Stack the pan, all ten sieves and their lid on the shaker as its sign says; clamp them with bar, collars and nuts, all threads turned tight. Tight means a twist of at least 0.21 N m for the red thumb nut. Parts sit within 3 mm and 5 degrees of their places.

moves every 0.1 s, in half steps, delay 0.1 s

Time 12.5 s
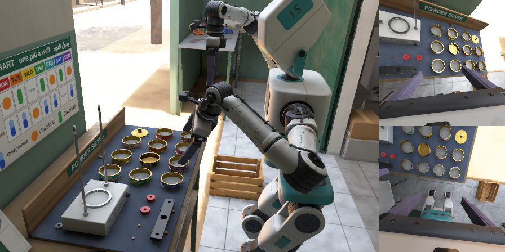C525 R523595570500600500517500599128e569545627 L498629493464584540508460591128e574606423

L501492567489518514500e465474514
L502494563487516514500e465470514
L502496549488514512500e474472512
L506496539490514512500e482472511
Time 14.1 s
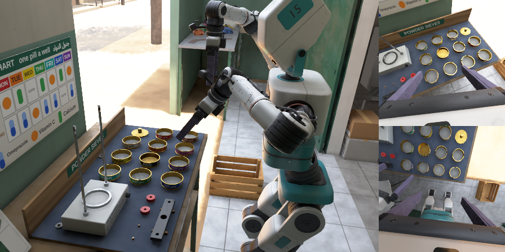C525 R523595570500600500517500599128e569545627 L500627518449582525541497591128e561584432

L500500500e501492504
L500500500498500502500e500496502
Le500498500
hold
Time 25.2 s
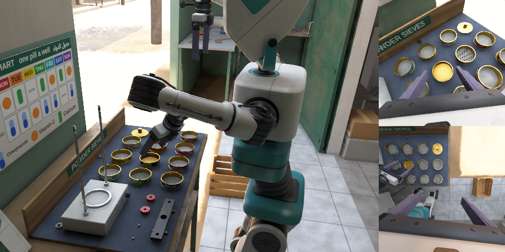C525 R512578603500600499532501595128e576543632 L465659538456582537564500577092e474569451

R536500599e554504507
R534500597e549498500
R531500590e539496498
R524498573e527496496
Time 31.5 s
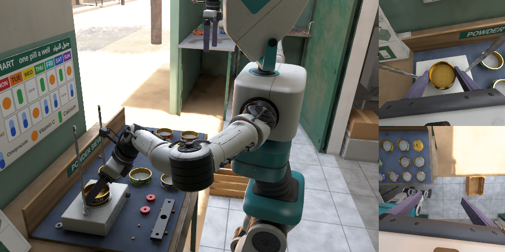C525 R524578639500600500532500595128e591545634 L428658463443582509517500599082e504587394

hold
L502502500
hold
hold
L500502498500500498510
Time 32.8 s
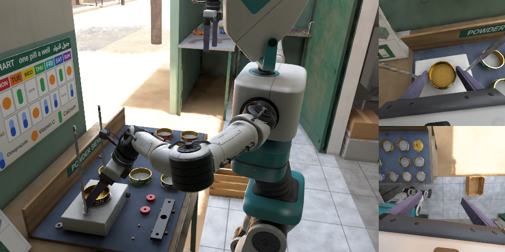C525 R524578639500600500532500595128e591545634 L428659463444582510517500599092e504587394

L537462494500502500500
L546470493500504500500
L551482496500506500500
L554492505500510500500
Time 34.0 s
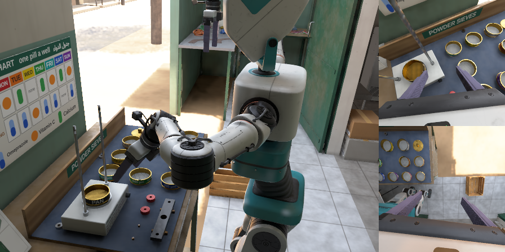C525 R524578639500600500532500595128e591545634 L450651486450582528549500587092e504585394

L542504600500514500500e424466576
L545506597502510500500e428474589
L547506595502506500500
L551508594500504500500
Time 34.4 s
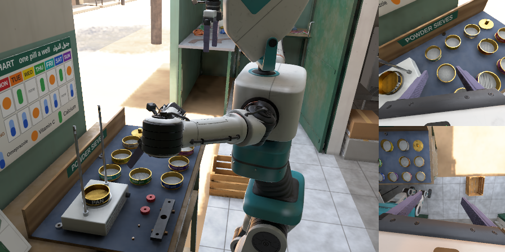C525 R524578639500600500532500595128e591545634 L458652505453582532557500582092e487578411

L555506592500504500500
L556506591502506500500e458492617
L558506589e468494620
L563506586500504498500e477500622
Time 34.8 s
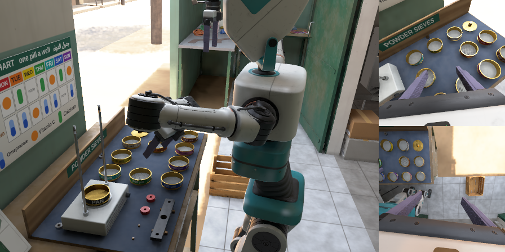C525 R524578639500600500532500595128e591545634 L471654528453582534559500580092e475575436

L567506584500504498500e489504624
L569506583500504500500e498508621
L570506581500504500500e508512619
L570508581502506500500e518508611
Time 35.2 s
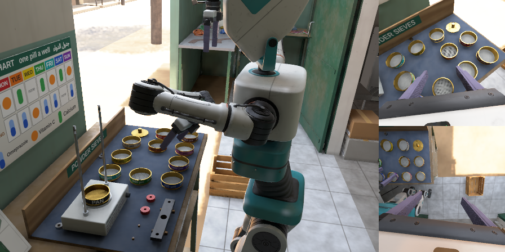C525 R524578639500600500532500595128e591545634 L486655546455582534561500579092e472576464

L566518576
L557528568500504500500
L534540548
L514548525
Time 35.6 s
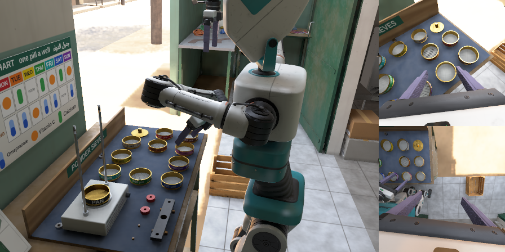C525 R524578639500600500532500595128e591545634 L499660562455582536563501577092e477580487

L503532509
L500512502
hold
hold
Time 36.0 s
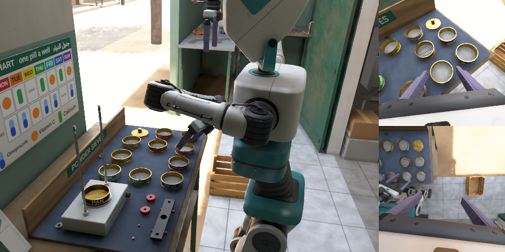C525 R524578639500600500532500595128e591545634 L500665564456582536563500577092e478585491

L493514505500500500508
L484530510
L482536511e500518502
L487532508e500514502
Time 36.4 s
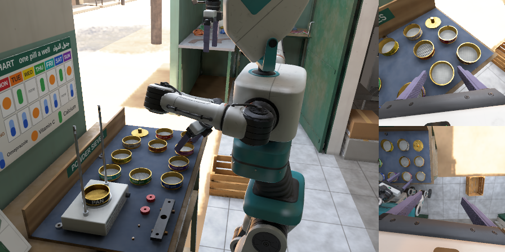C525 R524578639500600500532500595128e591546634 L498669565455582536563500577100e478587492

L493518505e498504500
L498506502e500500500
hold
hold
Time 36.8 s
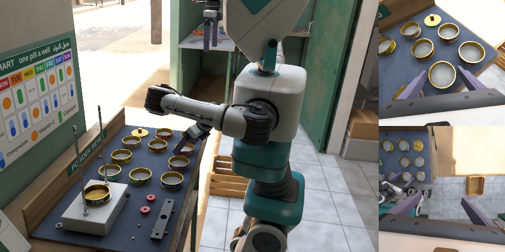C525 R524579639500600500532500595128e591546634 L496673566456582536563500577100e478589492

hold
hold
L500500500500500500460
L500500500500500500460
L500500500500500500460
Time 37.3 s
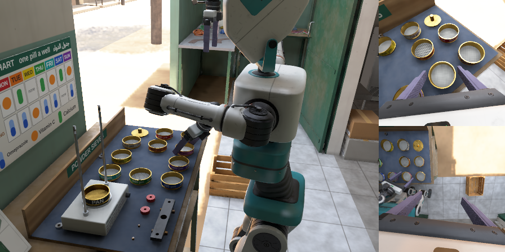C525 R524578639500600500532500595128e590546634 L496673566456582536563500577100e478589492

L500500500500500500460
L500500500500500500490
L500500500500500500490
L500486500500500500490
L500458500
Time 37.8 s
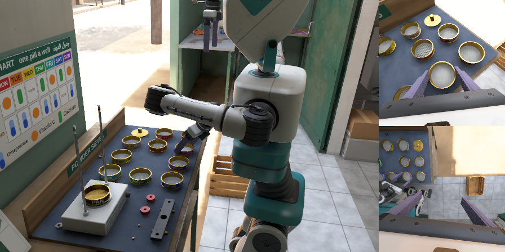C525 R524578639500600500532500595128e591546634 L496673566456582536563500577081e478589492

L492434488
L477426470e484450449
L458438448500498500500e480450426
L445462430500496500500e477468407
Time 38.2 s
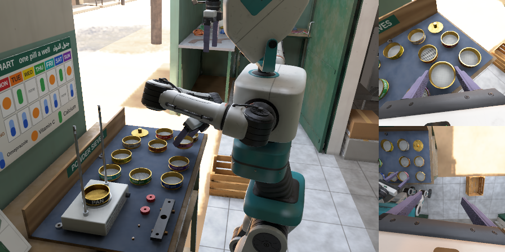C525 R524578639500600500532500595128e591546634 L494661563456582536564500577081e476581486

L438482421e479482395
L435490418500496500500e486488390
L437492416500496500500e495490386
L439490415500496500500e505492385
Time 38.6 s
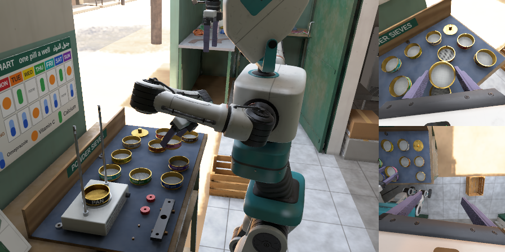C525 R524578639500600500532500595128e591546634 L481655547455582536562500579081e472576463

L442490413500496500500e514494381
L442490411498496500500
L446490410498496502500
L449490408500494502500
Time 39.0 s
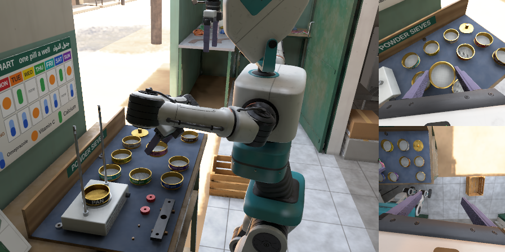C525 R524578639500600500532500595128e591546634 L468653528455582535560499580081e475575437

L453488407e555508388
L455490403498496500500
L460490402498494500500
L462490400500490500500
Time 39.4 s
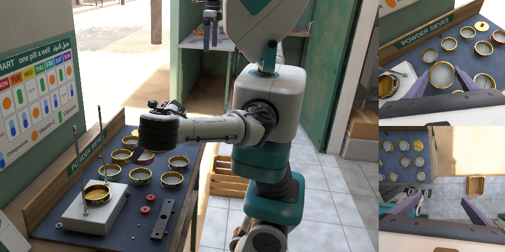C525 R524578639500600500532500595128e591546634 L458651507453582534558499582081e487578412

L464492401500486500500
L466494399498480500500
L472496402498474500500
L478496411498472502500
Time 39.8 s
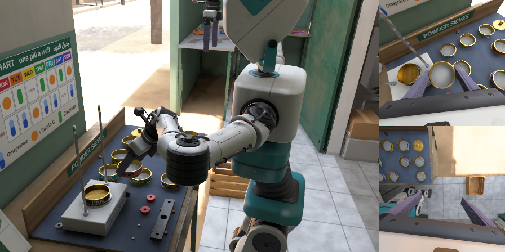C525 R524578639500600500532500595128e591546634 L450649486451582529549499587081e503585394

L479498421498474502500
L477500433500474500500
L469502446500476500500
L458502460500480500500
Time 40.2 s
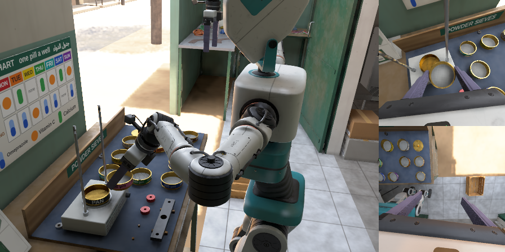C525 R524578639500600500532500595128e591546634 L445649468446582518531500595081e514591388

L451502476500484500500
L447502489500488500500
L447502499e466476523
L450502506500496502500
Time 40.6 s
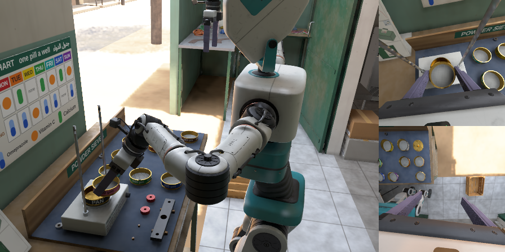C525 R524578639500600500532500595128e591546634 L435649462444582511519499598081e511589390

L464500506500496502500
hold
L498500500
hold
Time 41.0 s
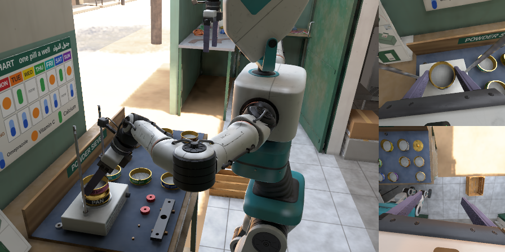C525 R524578639500600500532500595128e591546634 L427650463444582510517500599081e505586393

hold
L500508502
L500516502
L500518500
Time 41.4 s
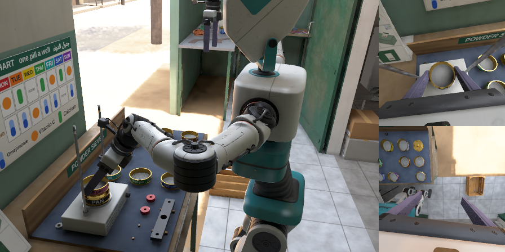C525 R524578639500600500532500595128e591546634 L427650463444582510517500599081e505586393

L500516500
L502510500
hold
L500502500
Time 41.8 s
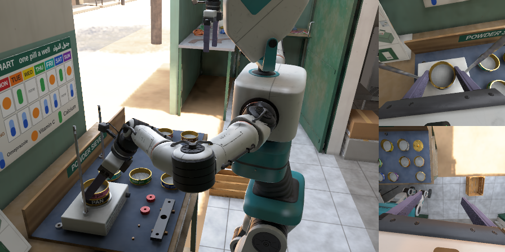C525 R524578639500600500532500595128e591546634 L428654463443582510517500599081e505587393

hold
L500502500500500500511
hold
hold
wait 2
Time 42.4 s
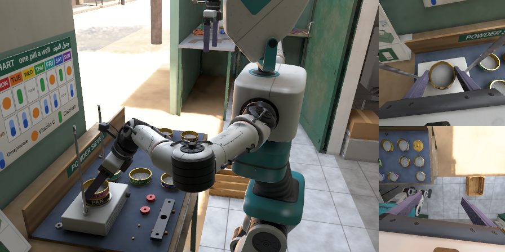C525 R524578639500600500532500595128e591546634 L428654463443582509517500599081e505587393

hold
L502496498
L513480496
L527464494
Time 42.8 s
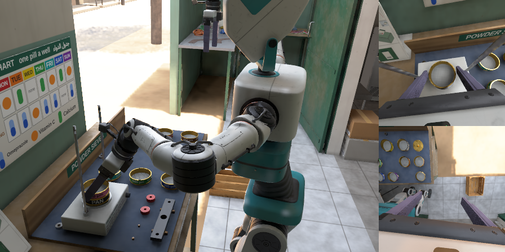C525 R524578639500600500532500595128e591546634 L428653463444582510517500599092e505587393

L539462494500502500500
L548470494500504500500
L551482498500508500500
L554494507500512500500
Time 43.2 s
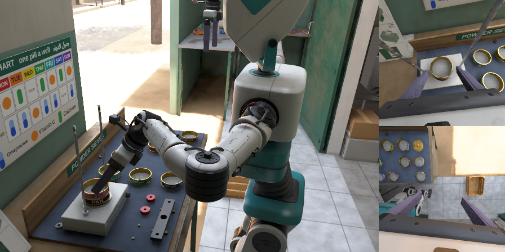C525 R524578639500600500532500595128e591546634 L437646462443582511519500598092e511589389

L544498528500516500500
L533500546498520498500
L522500563498524498500
L516502572500526500500
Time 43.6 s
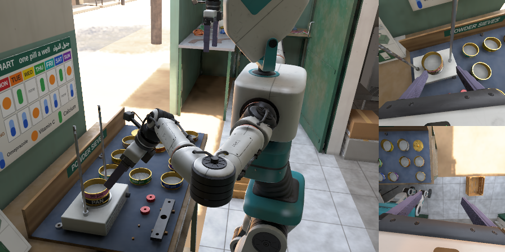C525 R524578639500600500532500595128e591546634 L446645469446582518532500595092e514590388

L508504585502524500500e445468537
L499508593500518500500e426454554
L482514596500504500500e410450578
L468524596500492498500
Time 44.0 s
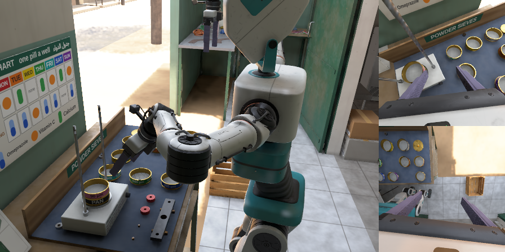C525 R524578639500600500532500595128e591546634 L447646485449582526545501589092e502583396

L454528592502478498500
L447534584502468500500
L447542576502466502500
L451552565502470502500e449514613
